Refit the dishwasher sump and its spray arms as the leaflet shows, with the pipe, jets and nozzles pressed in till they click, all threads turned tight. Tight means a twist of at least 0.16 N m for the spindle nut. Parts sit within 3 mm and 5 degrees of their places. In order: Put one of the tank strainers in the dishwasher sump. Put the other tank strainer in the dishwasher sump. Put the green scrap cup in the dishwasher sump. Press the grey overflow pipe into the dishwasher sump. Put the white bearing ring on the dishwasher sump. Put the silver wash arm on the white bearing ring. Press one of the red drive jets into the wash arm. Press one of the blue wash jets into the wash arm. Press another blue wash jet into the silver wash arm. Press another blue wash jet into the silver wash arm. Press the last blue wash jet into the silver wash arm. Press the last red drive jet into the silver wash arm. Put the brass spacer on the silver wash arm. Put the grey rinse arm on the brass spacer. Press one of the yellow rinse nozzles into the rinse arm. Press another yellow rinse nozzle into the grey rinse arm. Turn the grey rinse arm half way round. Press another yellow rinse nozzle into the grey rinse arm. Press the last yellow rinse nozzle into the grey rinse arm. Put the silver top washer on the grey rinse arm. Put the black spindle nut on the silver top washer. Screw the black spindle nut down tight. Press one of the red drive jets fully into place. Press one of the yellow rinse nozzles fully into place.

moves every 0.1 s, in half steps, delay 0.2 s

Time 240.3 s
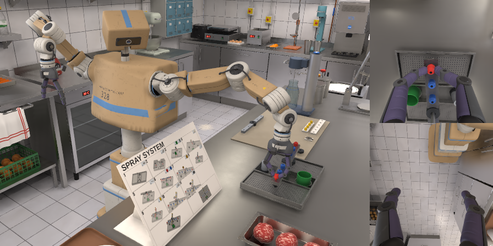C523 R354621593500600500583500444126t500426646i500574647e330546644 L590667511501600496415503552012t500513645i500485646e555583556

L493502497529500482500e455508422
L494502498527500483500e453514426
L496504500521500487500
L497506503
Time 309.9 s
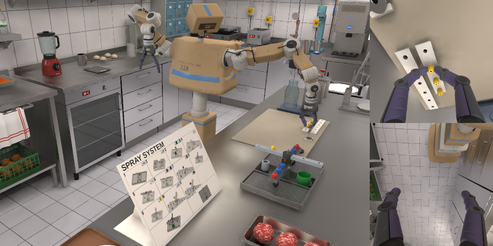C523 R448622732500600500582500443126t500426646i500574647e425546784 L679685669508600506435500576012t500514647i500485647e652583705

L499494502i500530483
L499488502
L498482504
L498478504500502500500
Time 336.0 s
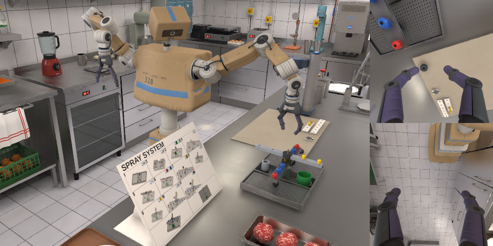C523 R401621662500600500583500444126t500426646i500574647e376546712 L627657596508600506436500577052t500534646i500466647e597567635

B436500500
B432501501
B430501501
B428500500
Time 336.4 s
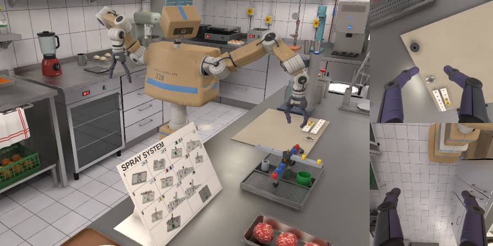C523 R415622682500600500583500444126t500426646i500574647e390546731 L642657616508599507436500577052t500534646i500466647e610567655

B428500500
B429500500
B432500500
B438500500
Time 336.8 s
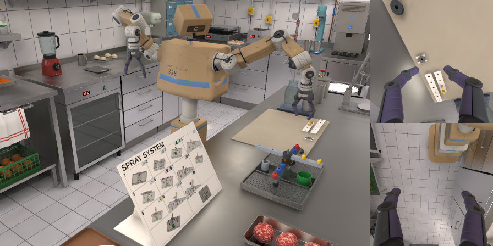C523 R432622707500600500583500444126t500426646i500574647e407546755 L659657641508599507436500577052t500534646i500466647e627567679

B442500501
B449500501
B456500500
B465500500
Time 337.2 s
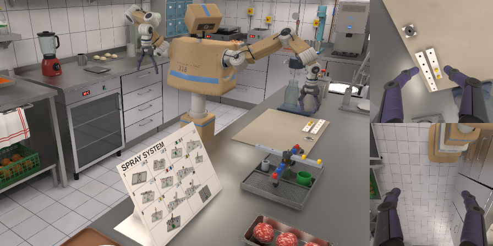C523 R447621728500600500583500444126t500426646i500574647e422546777 L674658663507600506436500576052t500534646i500466647e643567701

B474500500
L496496498501500498500 B484500500
B493500500
hold
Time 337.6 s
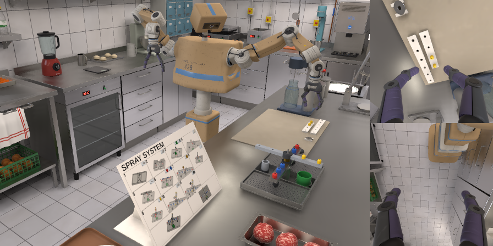C523 R455621740500600500583500444126t500426646i500574647e430546790 L682657674507600506436500576052t500534646i500466647e652567714

L496498498
hold
hold
hold
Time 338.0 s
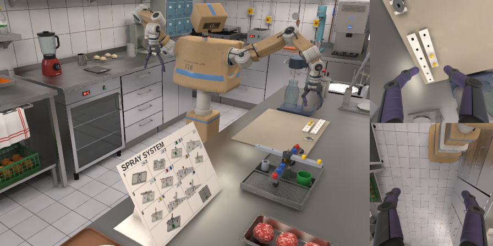C523 R455622740500600500583500444126t500426646i500574647e432546791 L682658675508599507436500576052t500534646i500466647e653567716

L502514505t500488500i500512500
L504532506
L505544509t500497499i500505499
L507548509t500488496i500518494
